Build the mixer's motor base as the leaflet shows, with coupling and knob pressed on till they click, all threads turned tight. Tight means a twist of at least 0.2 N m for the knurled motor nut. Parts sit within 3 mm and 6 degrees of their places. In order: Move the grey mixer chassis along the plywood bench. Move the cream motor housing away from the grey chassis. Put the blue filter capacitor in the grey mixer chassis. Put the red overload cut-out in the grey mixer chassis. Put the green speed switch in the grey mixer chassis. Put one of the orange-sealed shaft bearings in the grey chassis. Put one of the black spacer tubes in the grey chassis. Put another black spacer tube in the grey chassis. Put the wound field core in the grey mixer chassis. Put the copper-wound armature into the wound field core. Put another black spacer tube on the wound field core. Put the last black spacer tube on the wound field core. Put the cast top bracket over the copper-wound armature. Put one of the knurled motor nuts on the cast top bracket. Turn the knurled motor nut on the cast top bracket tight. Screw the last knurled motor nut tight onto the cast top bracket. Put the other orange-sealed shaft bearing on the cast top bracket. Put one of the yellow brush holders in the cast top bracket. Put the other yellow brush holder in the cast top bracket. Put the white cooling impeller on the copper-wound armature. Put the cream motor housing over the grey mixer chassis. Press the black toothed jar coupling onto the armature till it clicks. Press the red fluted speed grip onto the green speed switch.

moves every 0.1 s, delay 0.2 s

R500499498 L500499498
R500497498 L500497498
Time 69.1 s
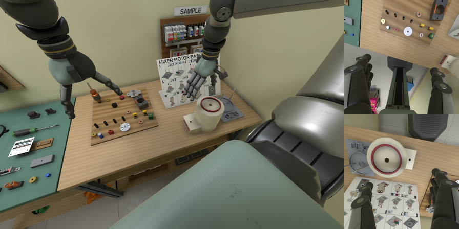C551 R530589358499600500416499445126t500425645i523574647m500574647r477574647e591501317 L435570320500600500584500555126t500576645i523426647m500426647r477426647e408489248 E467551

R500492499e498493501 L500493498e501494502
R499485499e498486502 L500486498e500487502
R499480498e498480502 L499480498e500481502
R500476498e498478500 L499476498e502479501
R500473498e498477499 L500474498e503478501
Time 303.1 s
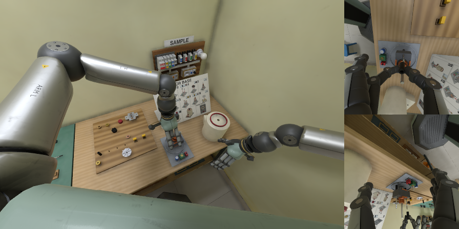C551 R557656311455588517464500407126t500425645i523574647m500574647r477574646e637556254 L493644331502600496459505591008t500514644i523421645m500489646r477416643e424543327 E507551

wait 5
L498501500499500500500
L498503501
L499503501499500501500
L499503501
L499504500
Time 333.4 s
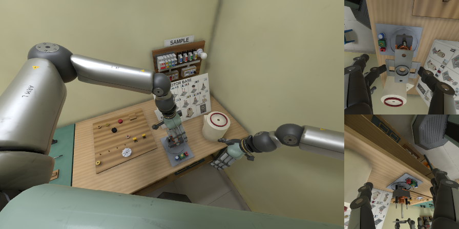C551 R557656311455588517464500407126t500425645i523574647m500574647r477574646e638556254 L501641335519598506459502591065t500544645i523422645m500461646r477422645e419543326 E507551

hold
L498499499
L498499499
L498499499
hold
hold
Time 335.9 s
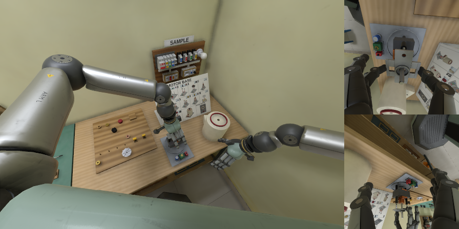C551 R557656311455588517464500407126t500425645i523574647m500574647r477574646e638556254 L501652336519598505458503591065t500544645i523422645m500461646r477422645e420551327 E507551

L499505499
L499505499
L499505499
L499505498
L499505498
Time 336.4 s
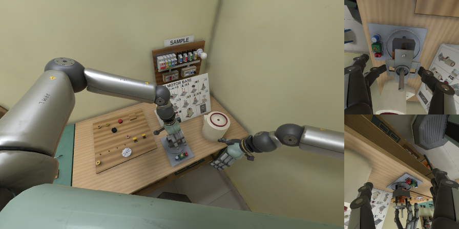C551 R557656311455588517464500407126t500425645i523574647m500574647r477574646e638556254 L501655336519598505458504591065t500544645i523422645m500461646r477422645e420553327 E507551

L499504499
L499504499
L499504499
L499503499
hold
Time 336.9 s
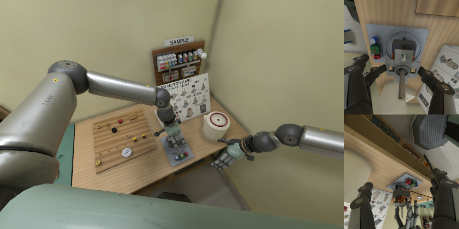C551 R557656311455588517464500407126t500425645i523574647m500574647r477574646e638556254 L501658335519598505458504591065t500544645i523422645m500461646r477422645e420555327 E507551

L499499499
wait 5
Lt500479497m500532492
Lt500490499m500515498
Lt500501500m500500501
Lm500499500
hold
Lt500501500m500500499
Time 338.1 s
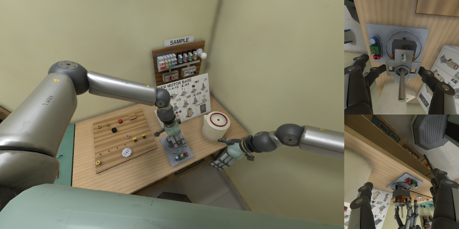C551 R557656311455588517464500407126t500425645i523574647m500574647r477574646e638556254 L501658335519598505458504591069t500545645i523422645m500459647r477422645e420555327 E507551

Lt500502501i500498499m500499500r500498499
Lt500504501m500497500
Lm500497500
L498494499t500505500i500491495m500495500r500491495
L497486500500501501500t500505499i500484491m500493500r500486492
L488477503500502501500t500505499r500484490
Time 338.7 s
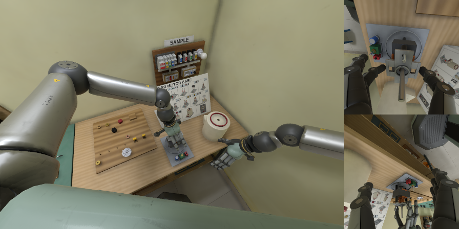C551 R557656311455588517464500407126t500425645i523574647m500574647r477574646e638556254 L501659335519598505458504591075t500549646i523421644m500456646r477421645e420555327 E507551

L475471506500503502500i500487491r500487491
L462479510500503503500i500492494r500490492
L453493513500503503500t500504500i500492494m500501500r500493494
L449504514499503502500t500502500m500505500e465496487
L449507514499503502500t500498500m500508500e467497486
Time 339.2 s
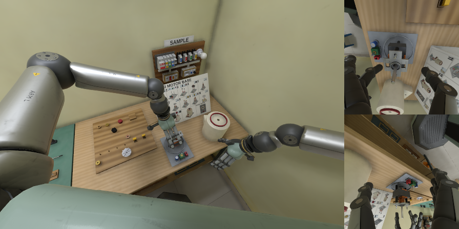C551 R557656311455588517464500407126t500425645i523574647m500574647r477574646e637556254 L491648339517599505462502592088t500555645i523402633m500450646r477402633e412548325 E507551

L449506515500503502500t500493500m500510500e469499485
L449506514500503502500t500490500m500511500e472501485
L449506514500503502500t500489500m500512500e474500485
L449506514500503503500t500490500m500512500e477500486
L449506514500503503500t500491500m500512500e481500487
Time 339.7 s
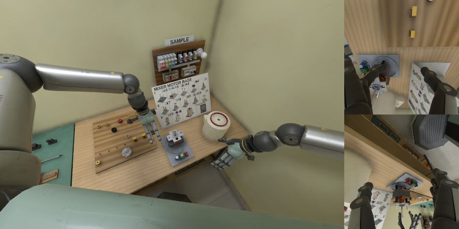C551 R557655311455588517464500407126t500425645i523574647m500574647r477574646e638556254 L464651347513599503467502594074t500552645i523397629m500460646r477398629e394546316 E507551

L450506514500503502500t500492500m500505500e482499487
L451506514500502502500t500492500m500504500
L450506514500502502500t500490500m500502500
L450507513500503502500t500489500
L449507514500503503500t500498499m500503499
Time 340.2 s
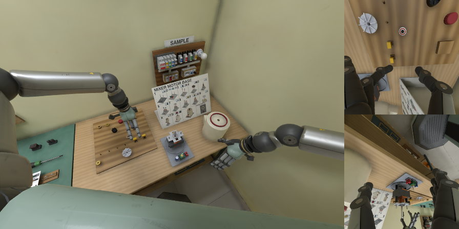C551 R557656311455588517464500407126t500425645i523574647m500574647r477574646e638556254 L437655355510600502472501596048t500539645i523397629m500473646r477398629e383547309 E507551

L451506514500503503500t500493498i500502502m500512497r500503503
L450506514500503502500t500497500i500501500m500500501r500499500e496509496
L450506514500503502500t500495500m500497501
L450505514500502502500t500498500i500498498
L451506514500503503500t500498500i500498498e504511504
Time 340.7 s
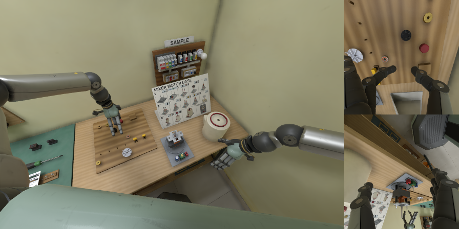C551 R557656311455588517464500407126t500425645i523574647m500574647r477574646e638556254 L409659364506600501478500598031t500529644i523398630m500481645r477398630e377550304 E507551

L454509512500503503500
L463515510500502502500i500496496
L472521508500502502500i500497498
L484524504500502502500
L492522502501502502500i500497497e510519508
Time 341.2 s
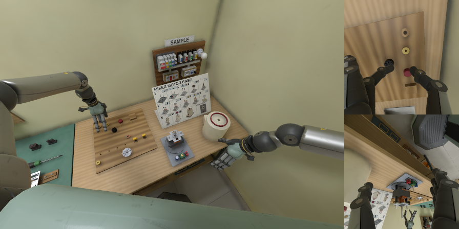C551 R557656311455588517464500407126t500425645i523574647m500574647r477574646e638556254 L384664371503600500483500599034t500527645i523401632m500475646r477398630e379555306 E507551

L497516500e507515504
L500510499e505512504
L501504499e504505503
Le503502503
L501498499500500500500
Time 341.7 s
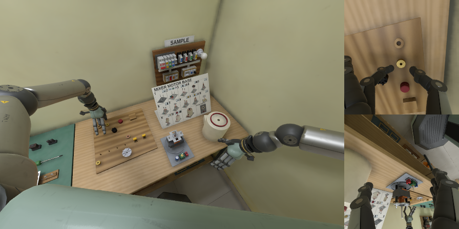C551 R557656311455588517464500407126t500425645i523574647m500574647r477574646e638556254 L379675373500600500486500599034t500527645i523398629m500475646r477398630e383563309 E507551

L500499498
hold
hold
hold
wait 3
L501498499
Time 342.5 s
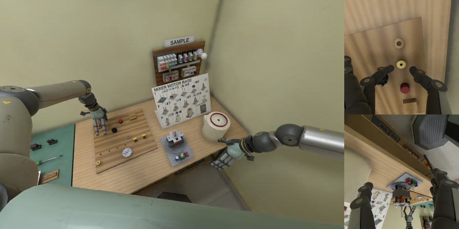C551 R557656311455588517464500407126t500425645i523574647m500574647r477574646e638556254 L379676373500600500486500599034t500527645i523397629m500475646r477398630e384563309 E507551

L502498498
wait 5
L500500499
L500503499
L500504499
L501504498
